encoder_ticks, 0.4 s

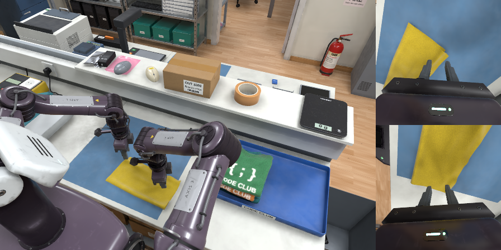R joints 108 3 -124 96 -58 9 66, 460 0 78, 10 -5 -99, 91 42 7, 34. L joints 101 38 -119 90 -68 9 -104, 522 217 76, 0 0 -100, 91 41 0, 34. Torso joints 785. Base. Camera -15 -320 975, 64 28 -72, 40 -92 -1
3282,2085,635,3137,1386,2155,2803,34,3195,2475,700,3067,1271,2147,865,34,785,0,0,2048

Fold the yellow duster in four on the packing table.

3310,2033,639,3208,1375,2088,2766,38,3181,2463,730,3066,1246,2136,1017,38,785,0,0,2048
